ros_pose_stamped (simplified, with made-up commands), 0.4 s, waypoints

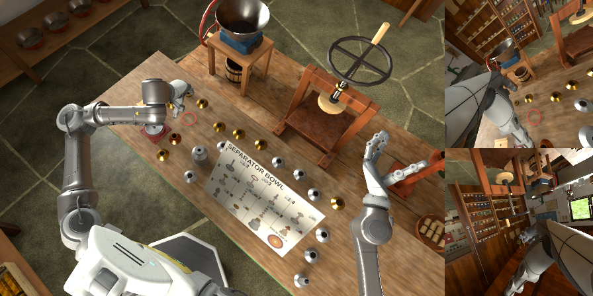R 656 -509 477, 77 -37 52, 59 73 -34, 104, tips 9 -10 133, 25 112 135, 7 113 135, -11 113 131. L 645 197 261, 0 0 -100, -100 0 0, 73, tips 9 10 133, 17 -112 134, 6 -47 80, -11 -43 72. Base. Camera 173 -191 1155, 37 18 -91, 43 -90 0
right_pose: {position: {x: 0.6562, y: -0.5092, z: 0.4770}, orientation: {x: 0.008, y: 0.491, z: -0.364, w: 0.792}}
right_gripper: {position: 0.1037}
right_thumb: {thumb_x: 0.0088, thumb_y: -0.0100, thumb_z: 0.1331}
right_index: {index_x: 0.0249, index_y: 0.1123, index_z: 0.1349}
right_middle: {middle_x: 0.0065, middle_y: 0.1127, middle_z: 0.1353}
right_ring: {ring_x: -0.0114, ring_y: 0.1131, ring_z: 0.1313}
left_pose: {position: {x: 0.6447, y: 0.1970, z: 0.2612}, orientation: {x: 0.707, y: -0.707, z: -0.001, w: 0.001}}
left_gripper: {position: 0.0734}
left_thumb: {thumb_x: 0.0087, thumb_y: 0.0101, thumb_z: 0.1330}
left_index: {index_x: 0.0166, index_y: -0.1122, index_z: 0.1341}
left_middle: {middle_x: 0.0064, middle_y: -0.0468, middle_z: 0.0803}
left_ring: {ring_x: -0.0106, ring_y: -0.0432, ring_z: 0.0717}
base: {forward: 0.0000, left: 0.0000, turn_left: 0.000}

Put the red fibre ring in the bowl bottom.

right_pose: {position: {x: 0.6135, y: -0.5656, z: 0.3619}, orientation: {x: 0.410, y: 0.678, z: -0.225, w: 0.567}}
right_thumb: {thumb_x: 0.0088, thumb_y: -0.0099, thumb_z: 0.1331}
right_ring: {ring_x: -0.0114, ring_y: 0.1130, ring_z: 0.1314}
left_pose: {position: {x: 0.6444, y: 0.1974, z: 0.2614}, orientation: {x: 0.707, y: -0.707, z: -0.001, w: 0.000}}
left_gripper: {position: 0.0735}
left_thumb: {thumb_x: 0.0088, thumb_y: 0.0100, thumb_z: 0.1331}
left_index: {index_x: 0.0170, index_y: -0.1125, index_z: 0.1348}
left_middle: {middle_x: 0.0064, middle_y: -0.0468, middle_z: 0.0802}
left_ring: {ring_x: -0.0103, ring_y: -0.0431, ring_z: 0.0721}
